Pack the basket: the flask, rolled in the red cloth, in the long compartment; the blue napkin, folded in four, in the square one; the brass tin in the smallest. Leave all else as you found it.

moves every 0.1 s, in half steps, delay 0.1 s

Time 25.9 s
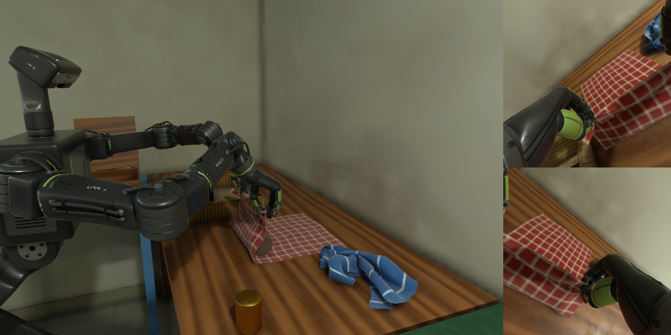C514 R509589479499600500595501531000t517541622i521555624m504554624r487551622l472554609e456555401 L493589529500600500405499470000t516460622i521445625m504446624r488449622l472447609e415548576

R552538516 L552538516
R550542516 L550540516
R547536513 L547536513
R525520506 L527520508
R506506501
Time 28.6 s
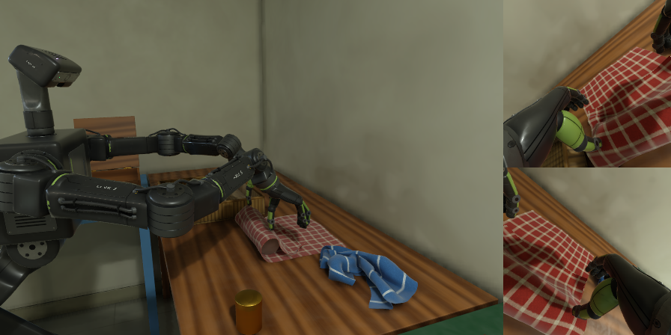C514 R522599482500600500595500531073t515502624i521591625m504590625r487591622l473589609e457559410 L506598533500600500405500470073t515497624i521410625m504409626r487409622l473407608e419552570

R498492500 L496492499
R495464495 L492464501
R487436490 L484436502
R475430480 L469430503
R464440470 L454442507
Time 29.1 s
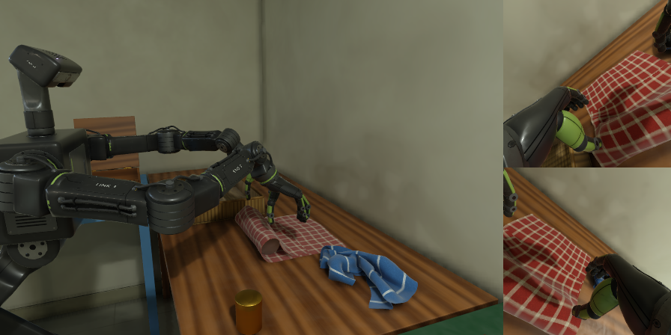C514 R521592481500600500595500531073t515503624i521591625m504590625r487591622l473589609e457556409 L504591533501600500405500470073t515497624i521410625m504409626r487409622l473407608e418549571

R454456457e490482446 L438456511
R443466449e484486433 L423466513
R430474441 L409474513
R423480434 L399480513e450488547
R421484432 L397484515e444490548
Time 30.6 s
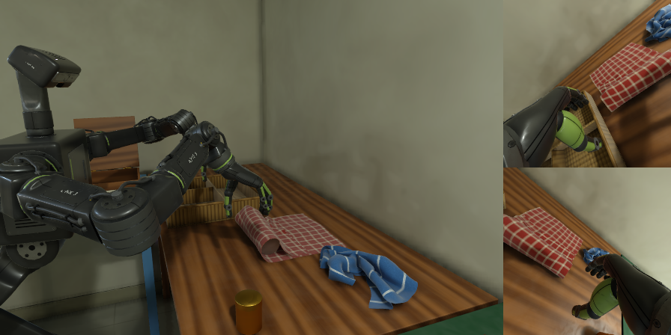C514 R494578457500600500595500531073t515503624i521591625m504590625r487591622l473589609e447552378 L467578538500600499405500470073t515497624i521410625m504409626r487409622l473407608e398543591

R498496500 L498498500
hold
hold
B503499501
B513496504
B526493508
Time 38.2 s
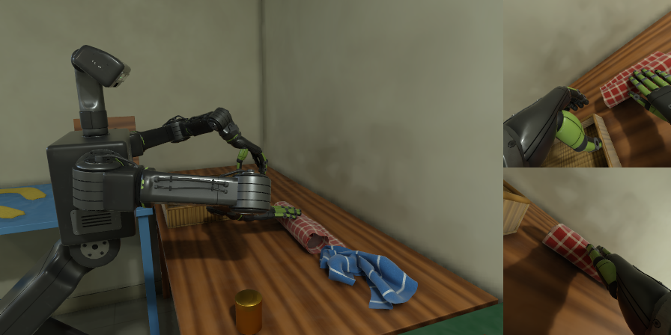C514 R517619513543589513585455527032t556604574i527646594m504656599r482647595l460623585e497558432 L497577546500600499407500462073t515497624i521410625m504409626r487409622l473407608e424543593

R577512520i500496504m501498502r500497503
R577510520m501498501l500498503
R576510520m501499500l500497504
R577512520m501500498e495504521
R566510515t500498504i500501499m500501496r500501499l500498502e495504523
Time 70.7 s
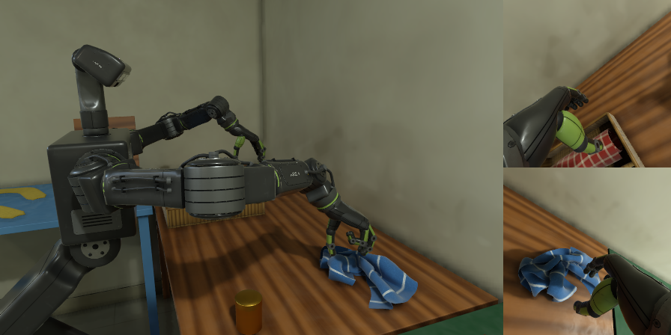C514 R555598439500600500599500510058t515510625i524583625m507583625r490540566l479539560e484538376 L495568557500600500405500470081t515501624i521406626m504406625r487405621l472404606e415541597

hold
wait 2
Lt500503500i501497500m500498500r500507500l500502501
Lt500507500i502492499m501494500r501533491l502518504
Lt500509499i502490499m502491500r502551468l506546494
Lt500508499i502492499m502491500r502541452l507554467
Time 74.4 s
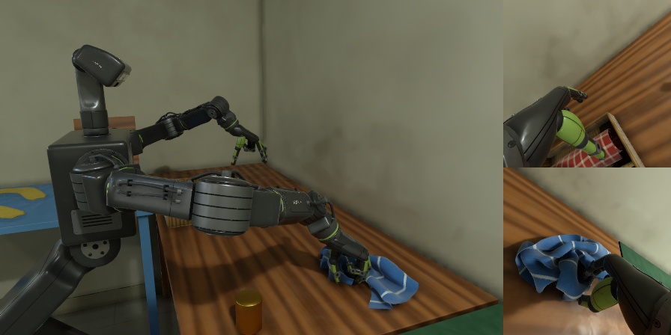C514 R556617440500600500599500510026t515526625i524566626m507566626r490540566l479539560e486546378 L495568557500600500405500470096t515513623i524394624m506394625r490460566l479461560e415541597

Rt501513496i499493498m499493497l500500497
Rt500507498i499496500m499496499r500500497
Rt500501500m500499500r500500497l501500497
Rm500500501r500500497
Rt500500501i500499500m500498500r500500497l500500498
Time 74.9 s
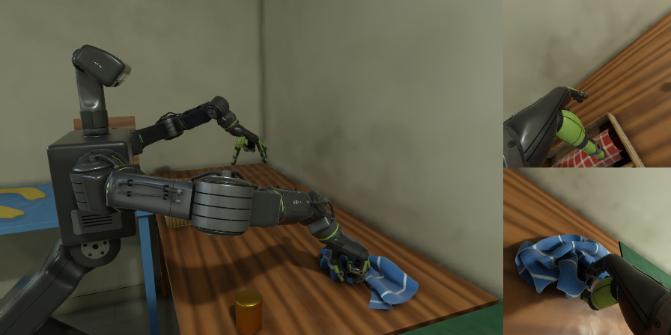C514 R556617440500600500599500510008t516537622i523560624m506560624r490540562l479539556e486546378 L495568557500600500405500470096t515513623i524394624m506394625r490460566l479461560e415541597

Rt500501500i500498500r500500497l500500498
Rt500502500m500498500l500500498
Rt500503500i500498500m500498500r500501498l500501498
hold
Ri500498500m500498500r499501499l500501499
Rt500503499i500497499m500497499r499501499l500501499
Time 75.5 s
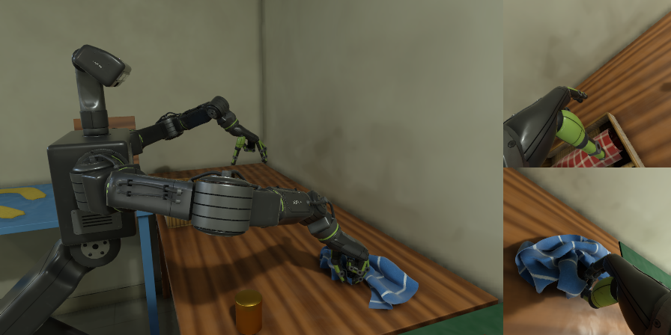C514 R556617440500600500599500510005t516538623i523557625m506558624r491541558l479540552e486546378 L495568557500600500405500470096t515513623i524394624m506394625r490460566l479461560e415541597

hold
Rr500501499l500501499
Ri500499500r500501499
hold
Rm500499500r500501499
Rt500502500
Rt500503499i500498500m500498500
Rt500504499
Rm500498500
Rt500504499i500497499m500497499
hold
Rt500505499
Ri499497499
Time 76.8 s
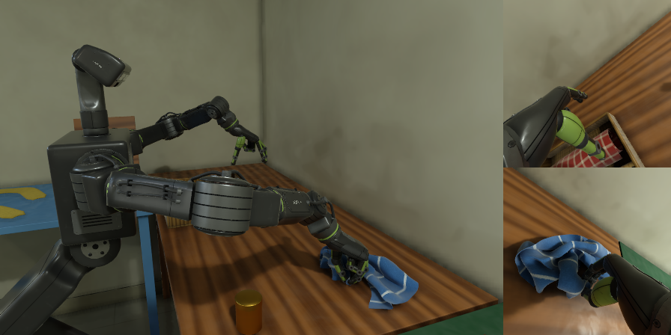C514 R556617440500600500599500510000t516541623i524554625m506554624r490543556l478542551e486546378 L495568557500600500405500470096t515513623i524394624m506394625r490460566l479461560e415541597

hold
Rt500505498m500497499
Ri499496499
hold
R498496500
R498484500t500506498
R498468501
R498458501e497478497
R498458501
R498472500
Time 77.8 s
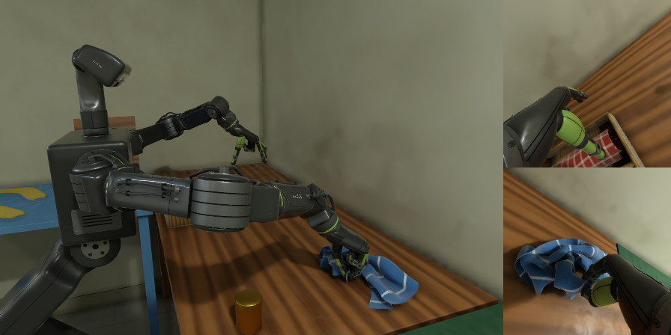C514 R555612440500600500599500510000t516541623i523554625m506554624r490543556l478542551e485543377 L495568557500600500405500470096t515513623i524394624m506394625r490460566l479461560e415541597

R498488500m500497499
hold
hold
hold
R497452505 L499498487495502495500t500497501i500504501m500503500
R495406511 L502498476493504488500t500488501i500512501m500512500
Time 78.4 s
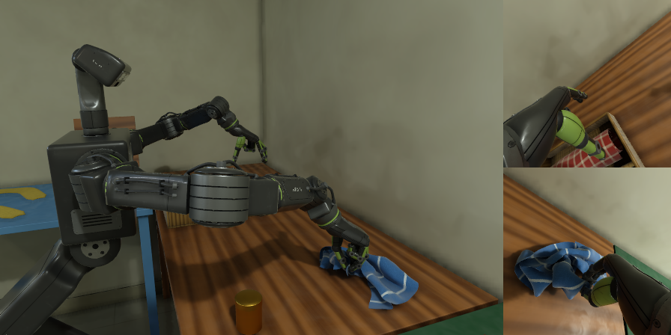C514 R555608440500600500600500510000t516541623i523554625m506553624r490543556l478542551e485540377 L495568556500600500405500470096t515512623i524394624m506394625r490460566l479461560e415541598

R492386515 L502498474491504486500i500514501m500512500
R492390515e498454510 L502498474491504488500t500487500i500512500m500512500
R494390515 L502498472491506488500t500488500i500511500m500512500
R495390513 L502498472491506488500t500487500i500511500m500512500
R495392513 L502498472489504487500t500494500i500502500m500502500
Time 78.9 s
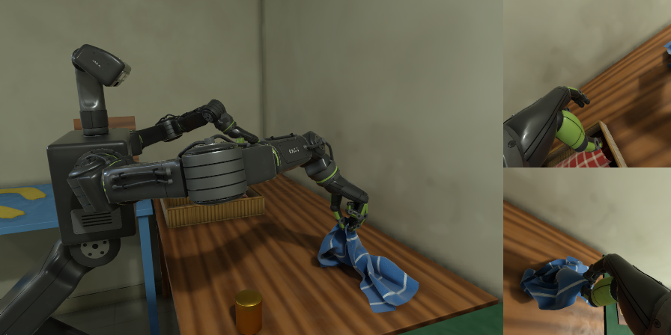C514 R554578443500600500600500510000t516541623i523554625m506553624r490543556l478542551e484529378 L497568549512599491404510474065t515493624i524414626m506413625r490460566l479461560e414544598

R495392513e501456523 L502498472489504487500t501482498i499508499m500507498r500500498l500499498
R492392517e500452527 L502498474491504486500t500496500i500503500m500503500r500500499l500500499
R491394521500502500500e501454533 L502498474491504486500t501482497i499512499m500512498r500500498l500500498
R488406532500506500500e504456544 L502500472489506485500t500507501i500498500m500500501r500500501l500500501
R485418548500510500500e506454555 L503500470490508483500
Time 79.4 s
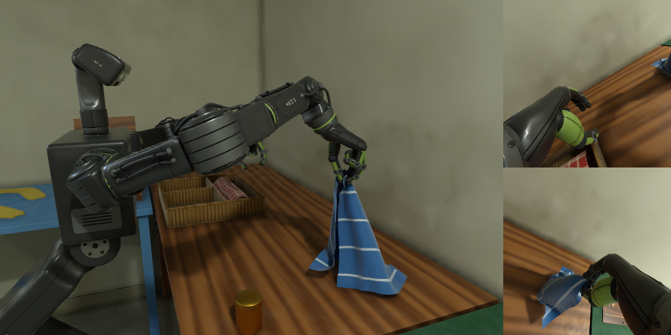C514 R553550448500600500600500509000t516541623i523554625m506553624r490543556l478542551e484517386 L499568541524595482405520476036t516476623i523426625m506424624r490460564l479461558e413547599

R478430567500512500500 L503500468490508481500t499511501
R473440580500516500500 L503500468490508481500
R471448588500520500500 L503500468488510479500
R470450594500520500500 L504498466488510479500
R470452596500520500500e494460605 L504498466488510479500
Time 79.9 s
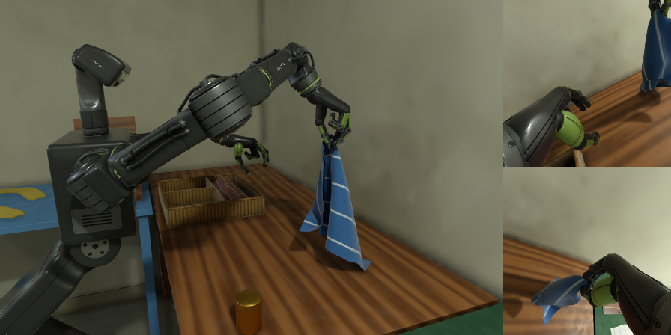C514 R547534466500600500600500496000t516541623i523554625m506553624r490543556l478542551e485508402 L501569532537588471407533481052t515487624i523420625m506420625r490460566l478461559e412552599

R470454594500520500500e486462612 L504500464488510479500
R471452592498520500500 L504500464488510479500
R472454584500520500500 L504500466490508481500
R482472551 L501500480493504488500
R492490515500504498500 L498498491497502495500
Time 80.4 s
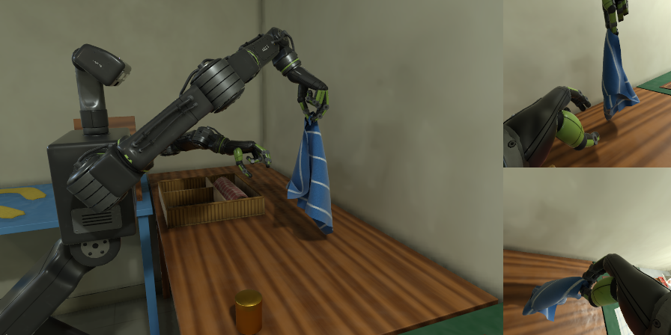C514 R539522491500600500597500477000t516541623i523554625m506553624r490543556l478542551e480500433 L503568523550577459414548485052t515487624i523420625m506420625r490460566l478461559e412559598

L499498494
hold
hold
hold
R498498500
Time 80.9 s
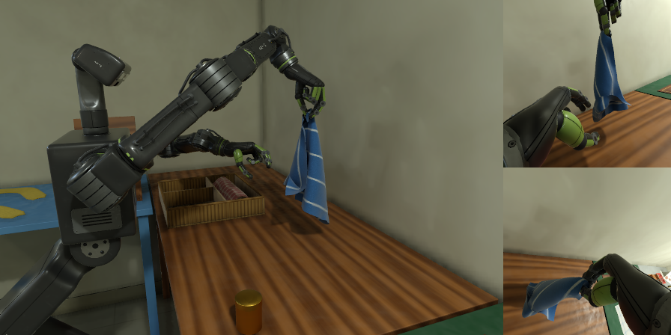C514 R539521493500600500597500475000t516541623i523554625m506553624r490543556l478542551e479499436 L503569522551575458414550485052t515487624i523420625m506420625r490460566l478461559e412560598

hold
hold
hold
hold
hold
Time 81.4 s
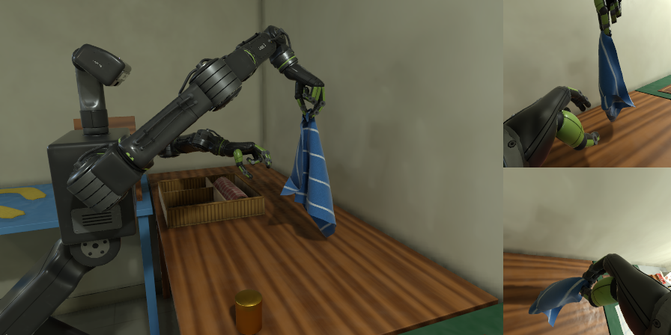C514 R539521494500600500597500475000t516541623i523554625m506553624r490543556l478542551e479499436 L503569522551575458414550485052t515487624i523420625m506420625r490460566l478461559e412560598

hold
hold
hold
hold
hold
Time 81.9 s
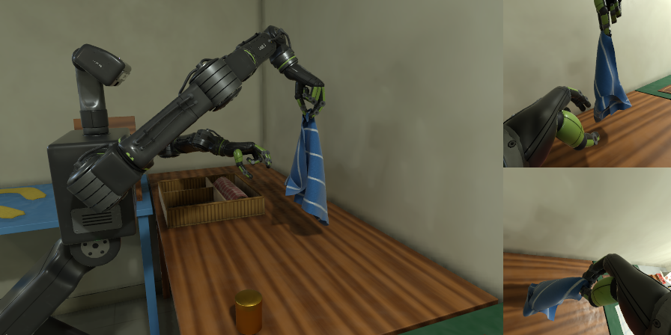C514 R539521494500600500597500475000t516541623i523554625m506553624r490543556l478542551e479499436 L503569522551575458414550485052t515487624i523420625m506420625r490460566l478461559e412560598

hold
hold
hold
hold
hold
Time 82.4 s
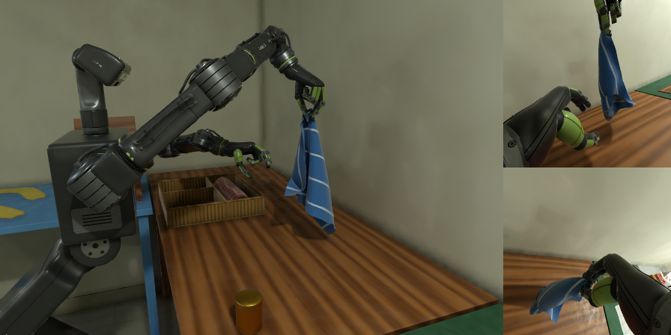C514 R539521494500600500597500475000t516541623i523554625m506553624r490543556l478542551e479499436 L503569522551575458414550485052t515487624i523420625m506420625r490460566l478461559e412560598

hold
hold
hold
hold
hold
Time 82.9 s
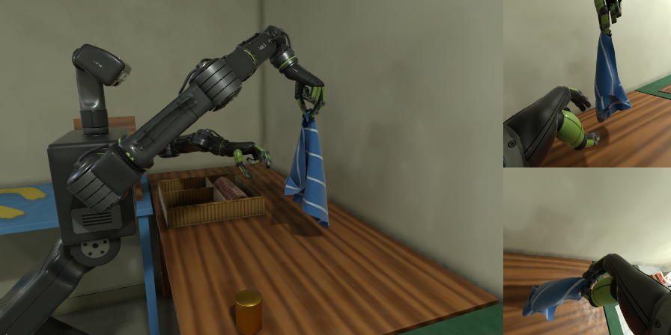C514 R539521494500600500597500475000t516541623i523554625m506553624r490543556l478542551e479499436 L503569522551575458414550485052t515487624i523420625m506420625r490460566l478461559e412560598

hold
hold
hold
hold
hold
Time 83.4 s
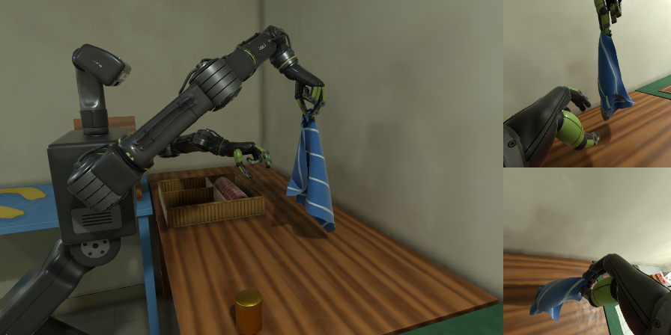C514 R539521494500600500597500475000t516541623i523554625m506553624r490543556l478542551e479499436 L503569522551575458414550485052t515487624i523420625m506420625r490460566l478461559e412560598

hold
hold
hold
hold
hold
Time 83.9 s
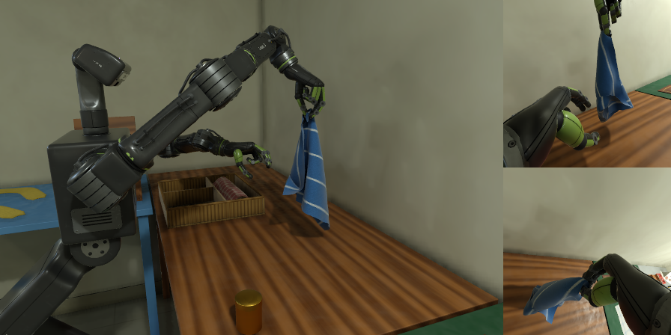C514 R539521494500600500597500475000t516541623i523554625m506553624r490543556l478542551e479499436 L503569522551575458414550485052t515487624i523420625m506420625r490460566l478461559e412560598

hold
hold
hold
hold
hold
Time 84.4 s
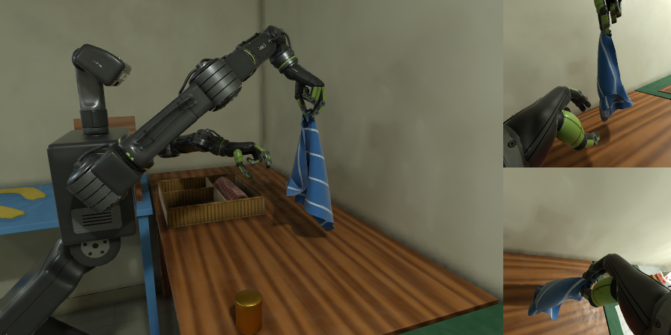C514 R539521494500600500597500475000t516541623i523554625m506553624r490543556l478542551e479499436 L503569522551575458414550485052t515487624i523420625m506420625r490460566l478461559e412560598

hold
hold
hold
hold
hold
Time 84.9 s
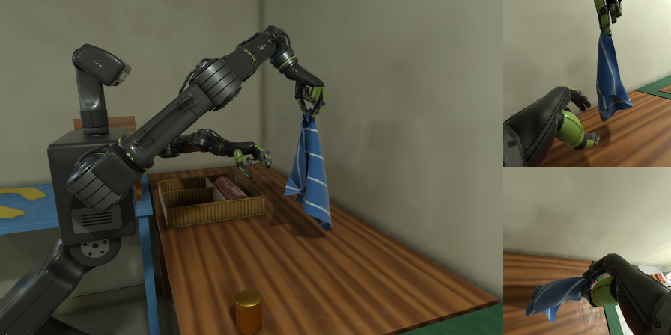C514 R539521494500600500597500475000t516541623i523554625m506553624r490543556l478542551e479499436 L503569522551575458414550485052t515487624i523420625m506420625r490460566l478461559e412560598

hold
R499490498 L496494474510490492500t500501500i500499500m500499500
R499482498 L492488453520478486500
R499480496 L491486442522474485500
R497480495 L491486440520474484500e596508440
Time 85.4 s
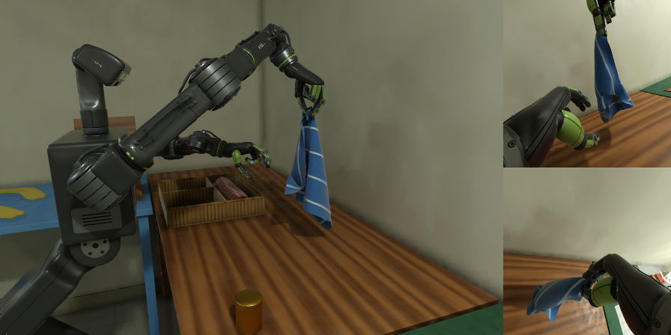C514 R539519494500600500597500475000t516541623i523554625m506553624r490543556l478542551e479499437 L503568518557575467418555483053t515487624i523419625m506419625r490460566l478461559e419562595

R497480497 L493486443520474484500e600498425
R497480497 L493488443522472485500
R499482498 L497490442522472485500
R499482498 L503494441522474485500
R499484498 L509498443520474484500
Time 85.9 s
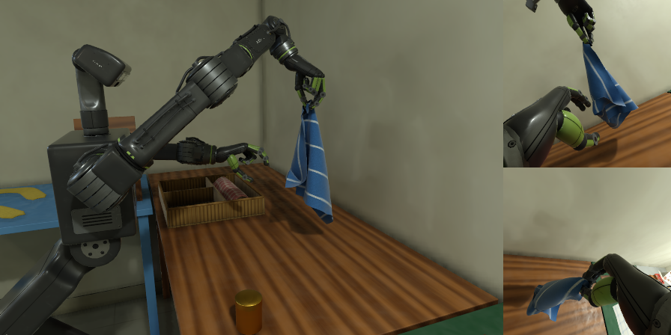C514 R539514493500600500597500475000t516541623i523554625m506553624r490543556l478542551e477498441 L503564503574568501434572476054t515488624i523419625m506419625r490460566l478461559e449563569

R499486498 L515500442520472484500e552528389
R496488499 L519502443518472486500e526588381
R496488499 L523508446518472486500e503608382
R498486500 L525510446518470486500e497578390
R498486500 L524506448518472486500e498542401
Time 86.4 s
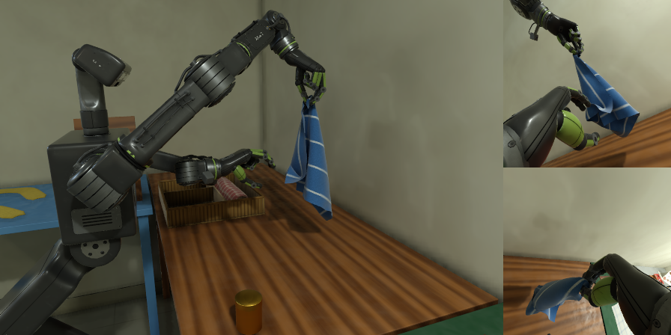C514 R539511493500600500597500475000t516541623i523554625m506553624r490543556l478542551e475497443 L508565490578556529450583475054t515488624i523419625m506419625r490460566l478461559e456577544

L514504466511484488500e497520440
R496496501 L503500488
L500498500500500498500
L500498502500500500500
L498498501
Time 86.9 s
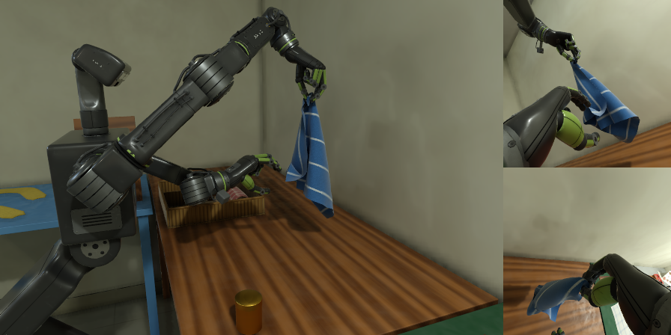C514 R539509493500600500597500475000t516541623i523554625m506553624r490543556l478542551e475497444 L511565483577547544459588477054t515488624i523419625m506419625r490460566l478461559e456583530

hold
hold
hold
R496498501
hold
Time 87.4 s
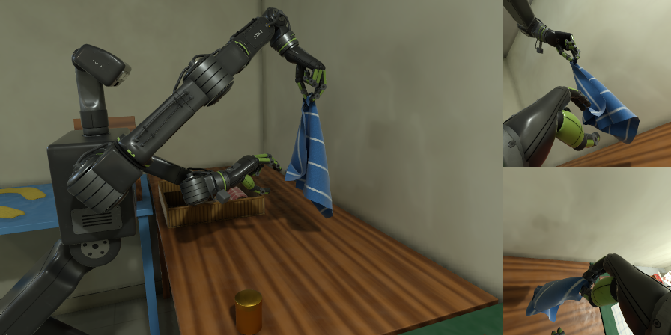C514 R539509493500600500597500475000t516541623i523554625m506553624r490543556l478542551e475497444 L511565483577547544459588477054t515488624i523419625m506419625r490460566l478461559e456583530

hold
hold
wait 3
L518496510
L541496520
L546498523
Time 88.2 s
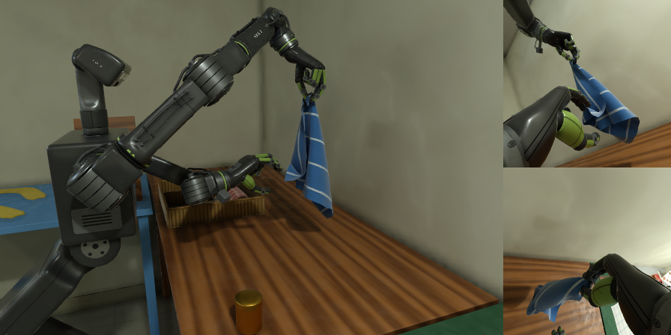C514 R539509493500600500597500475000t516541623i523554625m506553624r490543556l478542551e475497444 L514565484577547544459588477054t515488624i523419625m506419625r490460566l478461559e456583531

L540498522e506484520
L535496518e511470523
L529496517e508476518
L516496512
R496498499
